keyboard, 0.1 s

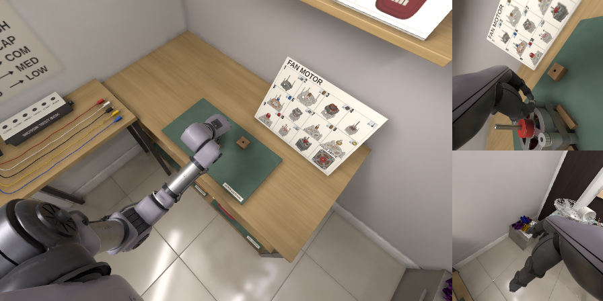R 430 587 -135, 11 94 32, 94 0 -35, 96, tips 15 -12 123, 26 105 124, 5 106 125, -16 106 122, -40 102 103. L -29 730 451, -13 93 36, -78 13 -61, 0, tips 16 -37 122, 21 -54 124, 5 -44 65, -12 -41 58, -27 -39 53. Base. Head 43 63. Camera 833, 0 89 45, 100 0 0

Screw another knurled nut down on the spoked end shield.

-
